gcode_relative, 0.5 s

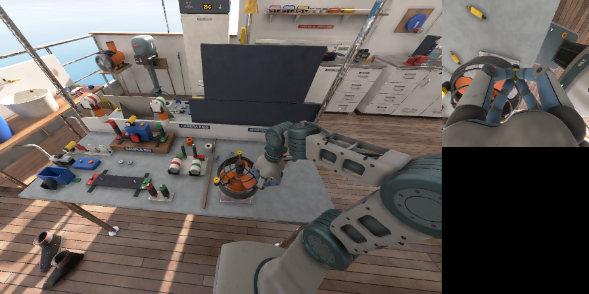R 389 50 181, 0 0 -100, -90 44 0, 12, tips 0 -16 157, 16 0 157, 0 16 157, -16 0 157. Base. Head 9 45. Camera 20 176 733, 70 11 -71, 16 -99 0

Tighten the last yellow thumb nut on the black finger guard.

G91 G1 X0.6 Y0.1 Z0.3 A0.2 B0.0 C-63.8 S14.2
